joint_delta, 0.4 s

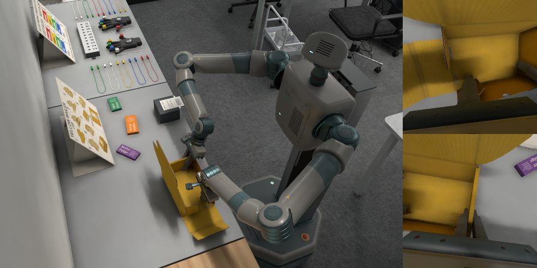R joints 81 35 -107 122 -131 75 -88, 561 -125 18, 38 4 -92, 7 -100 -1, 12. L joints 88 31 -110 110 84 -58 84, 537 67 21, -1 -23 -97, 8 -97 22, 0. Torso joints 719. Base. Camera 916 844 1427, -27 -60 -75, -93 37 4

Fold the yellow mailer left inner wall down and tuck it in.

R494498495490498496496499 L542608481506532480387500 B500500500
